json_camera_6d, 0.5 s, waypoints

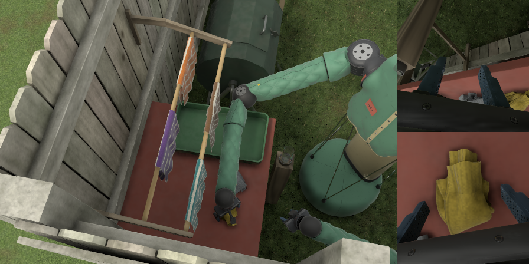R 142 386 1783, 14 48 87, -83 53 -16, 107. L 417 390 1729, -21 1 98, -82 55 -18, 49. Base. Camera 1820, -8 -41 -91
{"right": {"position": [0.142, 0.386, 1.783], "rotation": [0.533, 0.701, -0.473, -0.835, 0.526, -0.162], "gripper": 0.107}, "left": {"position": [0.417, 0.390, 1.729], "rotation": [0.538, 0.836, 0.110, -0.817, 0.549, -0.177], "gripper": 0.049}, "base": [0.000, 0.000, 0.000]}

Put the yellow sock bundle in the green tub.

{"right": {"position": [0.146, 0.393, 1.799], "rotation": [0.537, 0.715, -0.447, -0.835, 0.526, -0.162], "gripper": 0.104}, "left": {"position": [0.417, 0.390, 1.729], "rotation": [0.538, 0.836, 0.111, -0.817, 0.549, -0.177], "gripper": 0.049}, "base": [0.000, 0.000, 0.000]}
